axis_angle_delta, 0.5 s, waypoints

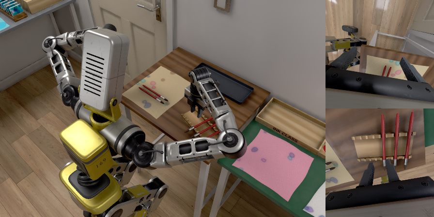R 369 -193 100, 0 1 -100, -12 -99 -1, 30. L 322 282 112, 0 0 -100, 100 -1 0, 110. Base. Camera -275 -635 1004, 47 47 -75, 68 -73 -3

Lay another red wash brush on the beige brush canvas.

right position: 0.0 -1.5 -0.8; rotation: -0.06 0.00 -1.00 9.0
left position: 0.0 0.0 0.0
base: 0.0 0.0 0.0
